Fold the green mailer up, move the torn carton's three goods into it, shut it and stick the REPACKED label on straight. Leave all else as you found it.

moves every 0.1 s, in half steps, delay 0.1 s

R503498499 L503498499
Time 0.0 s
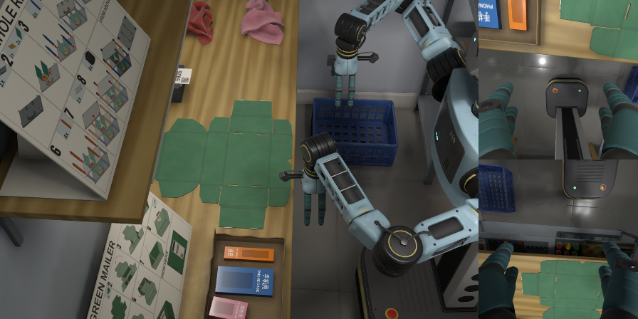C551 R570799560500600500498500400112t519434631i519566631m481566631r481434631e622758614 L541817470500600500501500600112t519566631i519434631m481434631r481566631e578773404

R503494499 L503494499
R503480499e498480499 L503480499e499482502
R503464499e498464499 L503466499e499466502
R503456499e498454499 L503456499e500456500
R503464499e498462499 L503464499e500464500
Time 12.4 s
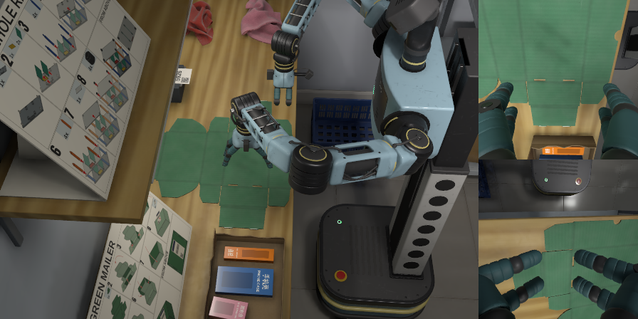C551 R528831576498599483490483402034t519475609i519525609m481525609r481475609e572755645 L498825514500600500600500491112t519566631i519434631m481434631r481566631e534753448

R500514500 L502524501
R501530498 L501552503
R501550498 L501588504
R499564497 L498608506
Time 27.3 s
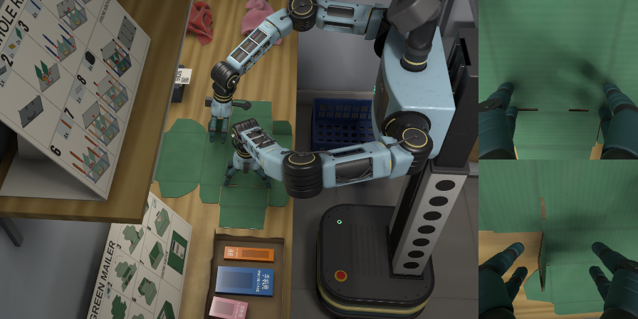C551 R475843563486599496491494401087t519449631i519551631m481552631r481448631e543765607 L497852516500600500600500490112t519566631i519435632m481434631r481566631e530766454

hold
Lm500505502
Lt500497502
Li500504502
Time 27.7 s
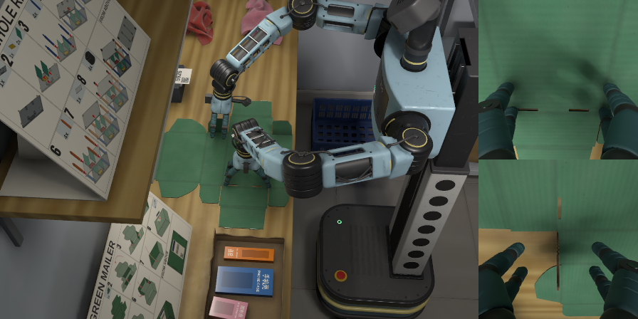C551 R476843567488599501491500400086t519449631i519551631m481552631r481448631e543765607 L497852516500600500600500490112t519566631i519435631m481434631r481566631e530766454

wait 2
Lt500496501
hold
R499502502
R499504502 Li500504501
hold
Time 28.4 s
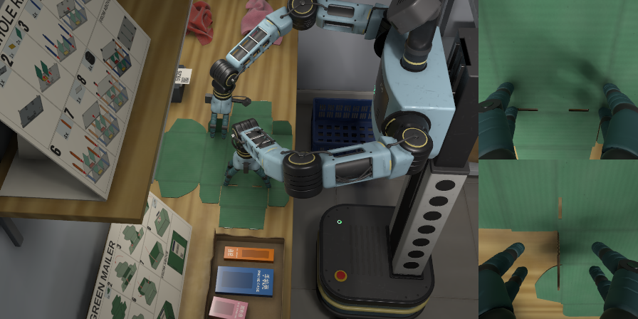C551 R476843568488599501491500400086t519449631i519551631m481552631r481448631e543765607 L497852516500600500600500490112t518566631i519434631m481434631r481566631e530766454

R500502500
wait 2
Rm500486501r500514501 Li500503502
Rm500483501r500517501
Rm500483501r500517501 Lm500506502
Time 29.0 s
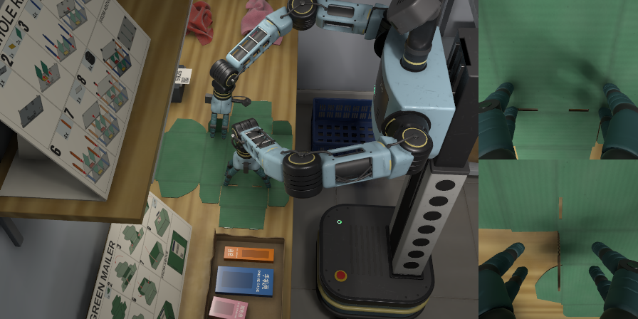C551 R476843568488599501491500400086t519449631i519551631m481552631r481448631e543765607 L497852516500600500600500490112t518566631i519434631m481434631r481566631e530766454

Rm500483499r500517499 Lm500506501
Rm500484498r500516498
Rm500484497r500516497
Rm500484496r500516496
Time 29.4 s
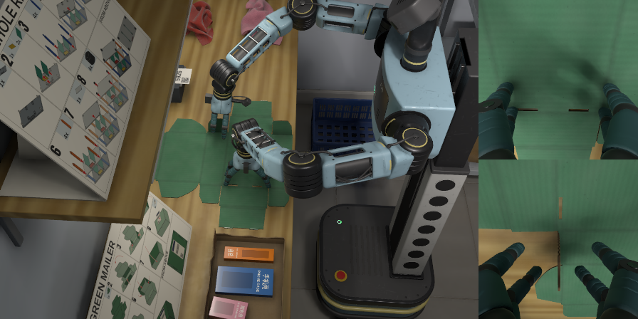C551 R476843568488599501491500400086t519449631i519551631m481529632r481471631e543765607 L497852516500600500600500490112t518566631i519434631m481434631r481566631e530766454

Rm500485495r500515495 Lm500505502
Rm500485495r500515495 Li500503501
Rm500486494r500514494
Rm500486493r500514493 Lt501497502
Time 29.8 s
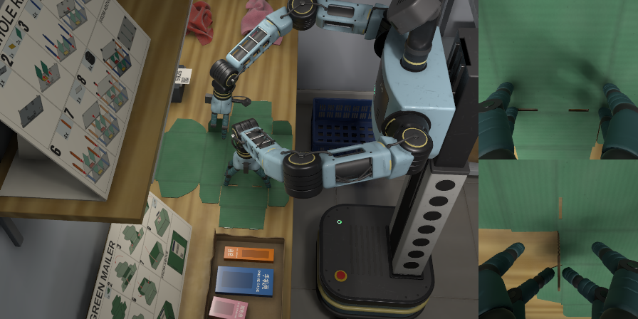C551 R476843568488599501491500400086t519449631i519551631m481513628r481487627e543765607 L497852516500600500600500490112t518566631i519434631m481434631r481566631e530766454

Rm500486492r500514492
Lm500505503
Lt500497501
R502498501
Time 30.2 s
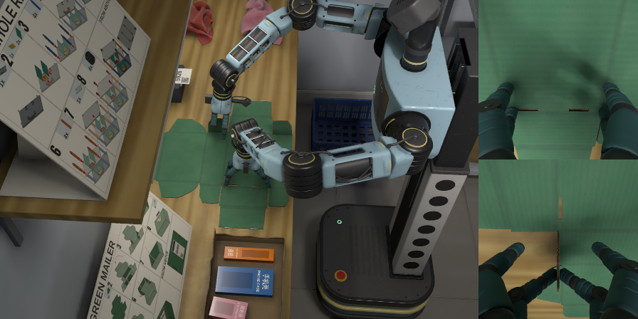C551 R476843568488599501491500400086t519449631i519551631m481507625r481493625e543765607 L497852516500600500600500490112t519566632i519434631m481434631r481566631e530766454

R511490499499500496500
R522482497498500493500 Lm500505502
R531478496499500489500
R537476496500500487500 Li500503501
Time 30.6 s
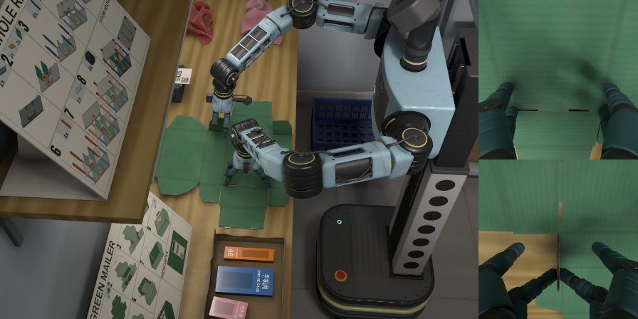C551 R478842568490600500491500400086t519449631i519551631m481507625r481493625e543764608 L497852516500600500600500490112t519566631i519434631m481434632r481566631e530766454

R542480495499500485500
R546484495498500487500 Li500502500
R549490494499500489500 Lt501496501i500502500m500505501r500494503
R549494494
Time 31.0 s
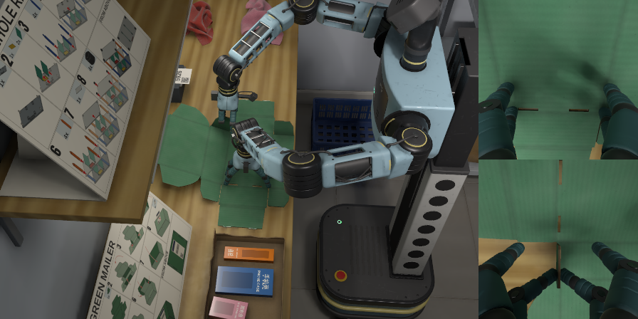C551 R484839567497600500490500400086t519449631i519551631m481507625r481493625e544762611 L497852516500600500599500489112t518567631i519435631m481434632r481566631e530766454

R549500494499498496500
R551508494
R549514494e509490518 Li500501501
R549520494 Lm500504502r500493502
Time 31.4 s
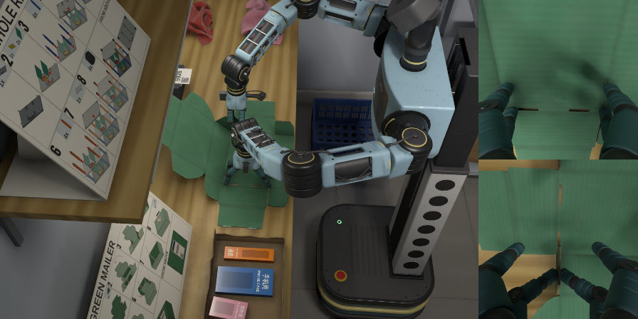C551 R491839566499600500491500400086t519449631i519551631m481507625r481493625e546760615 L497852516500600500599500488112t519566631i519435631m481435631r481567631e530766454

R544526494 Li500501501
R540532495
R529540495
R518548498
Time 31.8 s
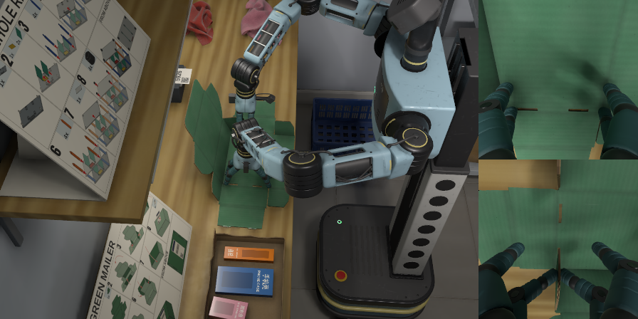C551 R498842566498600500491500400086t519449631i519551631m481507625r481493625e547758617 L498852516500600500599500488112t519566631i519434631m481434631r481566631e530766454

R509556499
R502560501
R500560500 Lr500495502
R500558500
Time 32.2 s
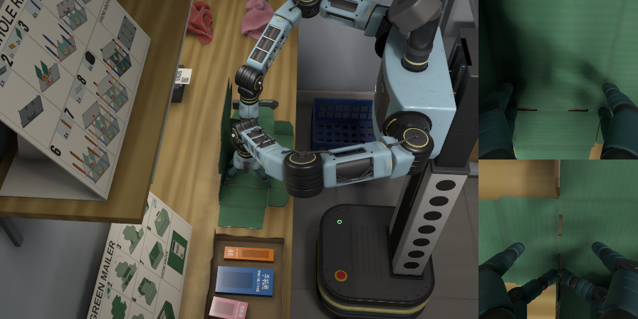C551 R500849565499600500491500400086t519449631i519551631m481507625r481494624e547761617 L498852516500600500599500489112t519565631i519433631m481433631r481565631e530766454

R502546501
hold
hold
Lt500498501m500506502
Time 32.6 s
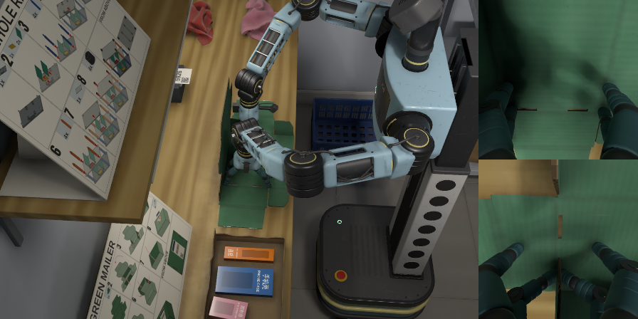C551 R500851565499600500491500400087t519448630i519551631m481506624r481493624e546763616 L498852516500600500599500489112t519565631i519433631m481433631r481565631e530766455

Lr500496501
hold
R503532503501500498500 L501518498t500498501i500503502
R509532510 L505518504
R516532516 L511516510t500499501
R524532523 L517516519r500497502
R530532529 L523516525t501499501
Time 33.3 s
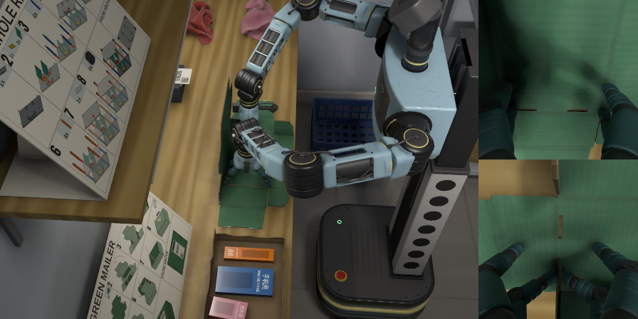C551 R500851565499600500491500400087t518449630i519552631m481507624r481493624e546763617 L498852516500600500599500489112t518565632i519433631m481433631r481565631e530766454

R534532535499502497500 L528516529t501500500i500505501m500507502r500498501
R536532538 L529516531m500507503r500498501
R534532537 L527514533t502500500
R532532536 L526514530r500498501
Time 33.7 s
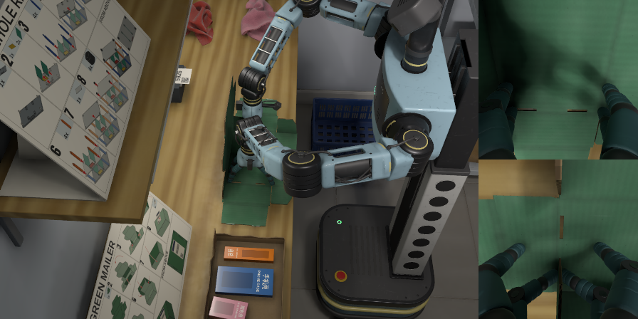C551 R504851568500600501491500400087t518450630i519553630m481508625r481494624e548762620 L501852519500600500599500489112t518565632i519433631m481434631r481565632e530766456

R530532536498502499500 L524514529t502500500r500498501
R529532533 L524508527i500504502
R521532526 L520484522501500503500m500507502
R511532517 L523458514501500509500
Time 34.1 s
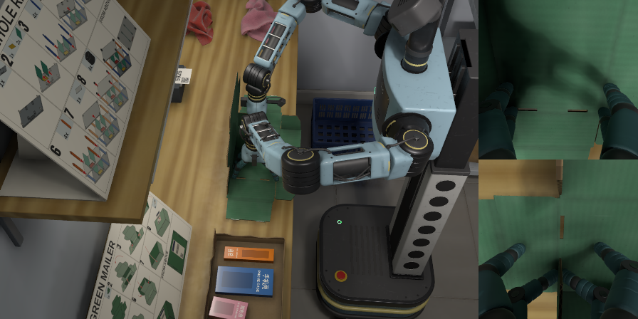C551 R507851572500600501490501400087t518450630i519554630m481508625r481495624e551761625 L504852522500600500599500489112t519566631i519434631m481434631r481566631e529766458

L542440514502498524500r500499500e509446480
L570434518505498542500t499500499i500499499m500498499r500501499
L595444525504500554500t499500500i500497499m500495499r500502499
L607458527506500561500m500494498
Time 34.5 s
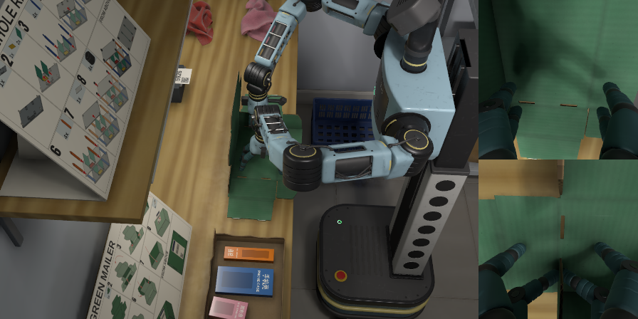C551 R508851573500600501490501400087t518451630i519554630m481509625r481495624e551761625 L510844525489599501599511490112t520566631i519437632m481440633r481564632e530760456

L605476521507500566500
L597494514509500567500
L577506510509500560500
L559512508508500549500e492518590
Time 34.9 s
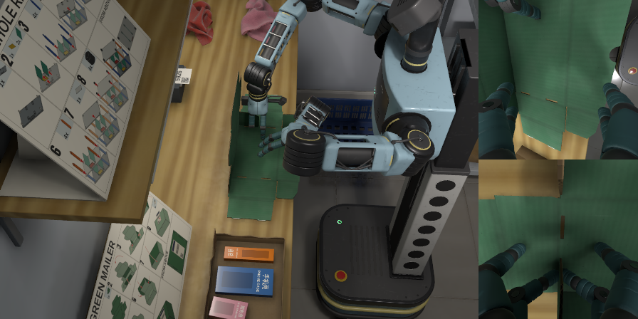C551 R508851573500600501490501400087t518451630i519554630m481509625r481495624e551761625 L525839528455589503589545490112t519566631i519434631m481434631r481565631e530753463

L536510506506500532500
hold
L507504505502500507500
hold
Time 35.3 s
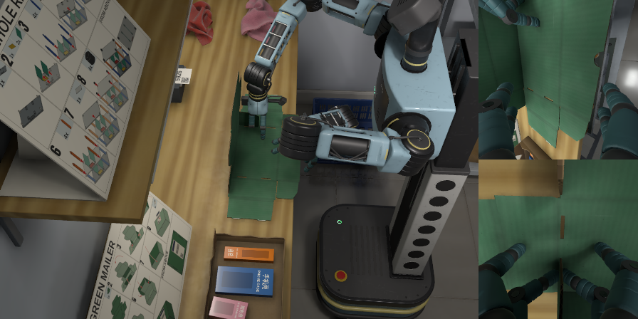C551 R508851573500600501490501400087t518451630i519554630m481509625r481495624e551761625 L532840528437577507577564492112t519566631i519434631m481434631r481565631e529755474

hold
hold
L497512497499502502500
L494524492499504504500
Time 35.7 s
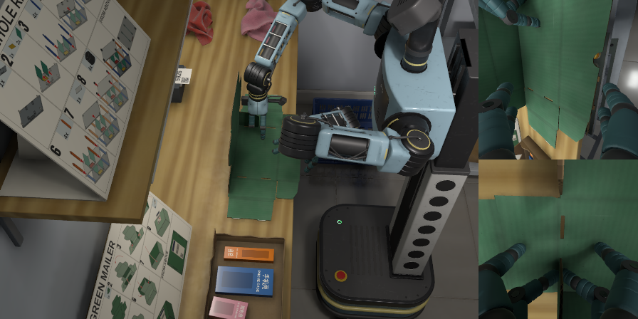C551 R508851573500600501490501400087t518451630i519554630m481509625r481495624e551761625 L533840528436576507576565492112t519566631i519434631m481434631r481565631e529756475

L493532489
L491532489499504504500
L485524495
L477512500501502503500
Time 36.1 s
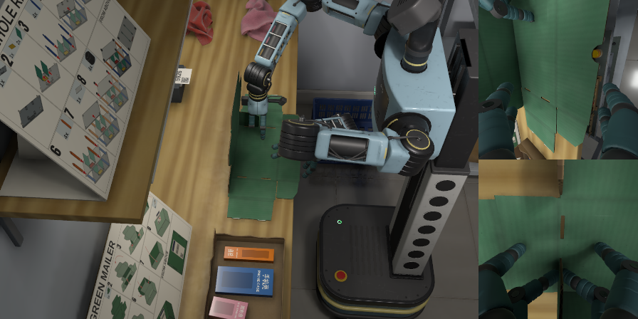C551 R508851573500600501490501400087t518451630i519554630m481509625r481495624e551761625 L531845526434575508574566491112t519566631i519434631m481434631r481565631e529758475

L473494505e502484488
L472476507
L477462507
L477454507
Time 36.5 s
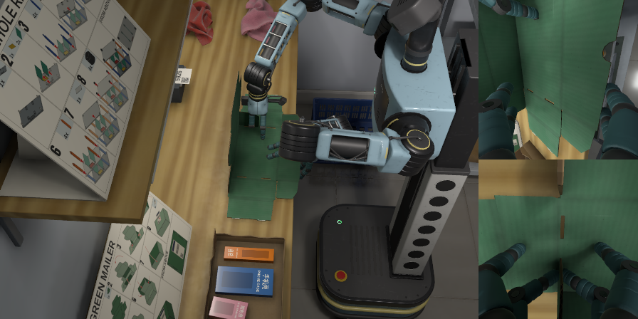C551 R508851573500600501490501400087t518451630i519554630m481509625r481495624e551761625 L528845526434574509574567491112t519567631i519434631m481434631r481567631e529757473

L474452508499500497500
L470454508497500490500t500496501
L461462510496498482500t500495502r500495502
L454470510495498471500t500493502r500494502e515466450
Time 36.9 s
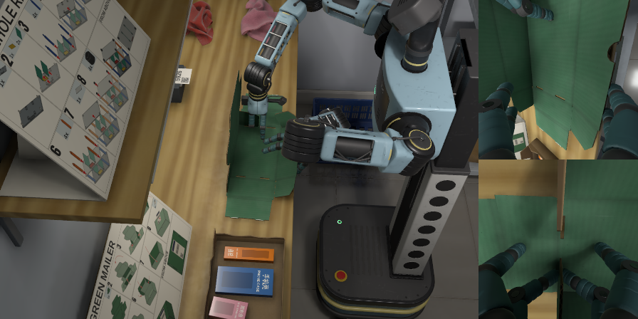C551 R508851573500600501489501401087t519451630i519554630m481509625r481495624e551761625 L524837526436577508576564490112t519570629i519434631m481434631r481570629e530751468

L450482510495498460500r500493503e514474452
L447490511495500454500t500493503r500493503
L449500512494500449500t500493503r500493503
L452508511494500449500
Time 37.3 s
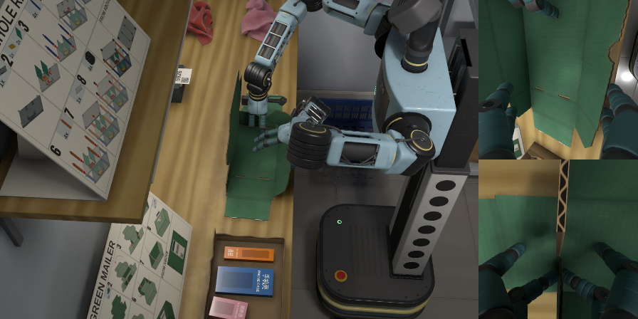C551 R508851573500600501489501401087t519451630i519554630m481509625r481495624e551761625 L518834527455589505588546488112t519568630i519434631m481434631r481568630e533747461

L458520511494500449500t500493502r500493502
L467530510496500450500t499494502r500494502
L476540509496500452500
L487546506496500456500
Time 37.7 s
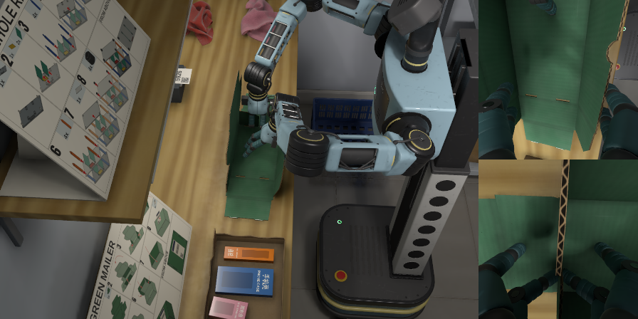C551 R508851573500600501489501401087t519451630i519554630m481508625r481495624e551761625 L513837528481598502597519487112t518564631i519434631m481434631r481564632e532750459

L497550503497500465500t500496502r500497501
L505550504498500476500
L508536503t501498502r500498501
Lt501498501r500499501
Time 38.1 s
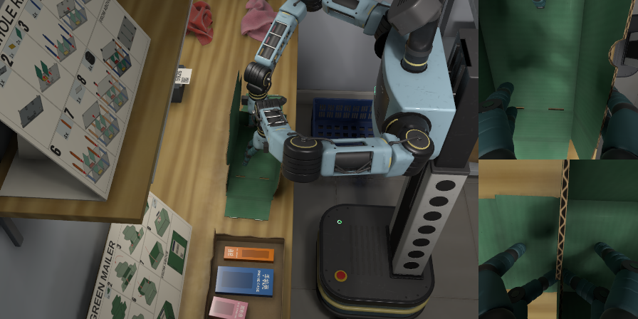C551 R508851573500600501489501401087t519451630i519554630m481508625r481495624e551761625 L513845528500600500599500487112t518564632i519434631m481434631r481563632e530758460

Lt501499500
L499506504r500501500
hold
Lt500500501
L499504504t499500500r500500499
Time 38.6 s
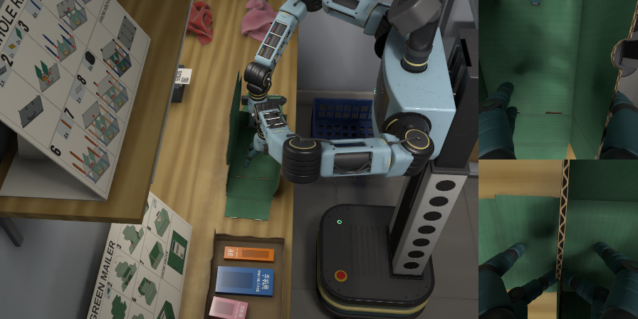C551 R508851573500600501489501401087t519451630i519554630m481508625r481495624e551761625 L513846528501600500599499487112t519565632i519434631m481434631r481565632e529760461

L498514506499502497500
R508530507 L500524506498504493500t500499500e497510516
R508520507 L502532507e496514518
R507508509 L504532506498502493500r500500501
R506496508 L503528503r500500501
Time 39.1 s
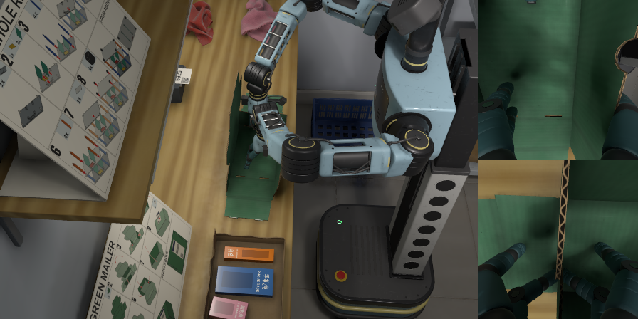C551 R508851573500600501489501401087t519451630i519554630m481508625r481495624e551761625 L514848528503600500599497486112t518566631i519434631m481434631r481566631e529761462

R506484506
hold
R504486499 Lr500498501
Li500501500m500502501
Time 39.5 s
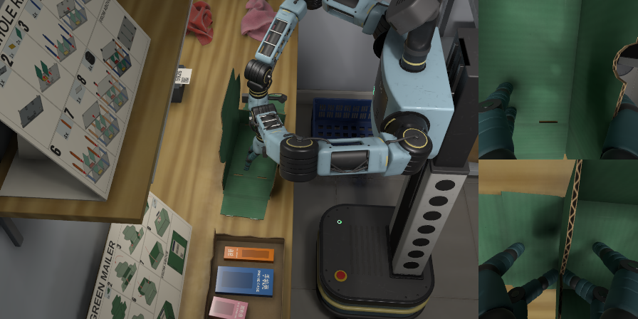C551 R508850574500600500489500401087t519449631i519552631m481508625r481494624e552760627 L514851529506600500599494485112t519567631i519433631m481433631r481567631e529762463

Rr500513493 Lr500498501
Lt500498502
hold
Lt500497501m500503501
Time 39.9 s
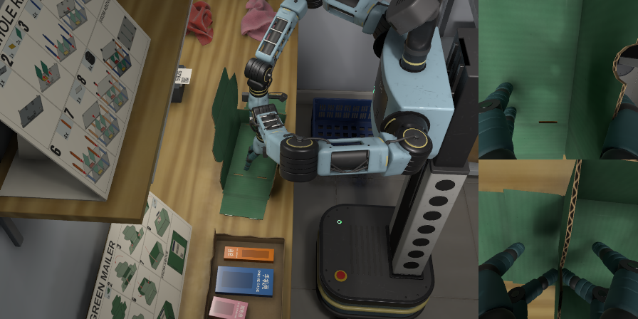C551 R508849574500600500490500401087t519449631i519552631m481508625r481494625e552760627 L514851529505600500599495484112t519567631i519433631m481433631r481566631e529762463

Rt500504500i500497500
Rt500521500i500483501
Rt500523502 Lm500503501
Rt500518502i500483500 Lt499499500r500500499
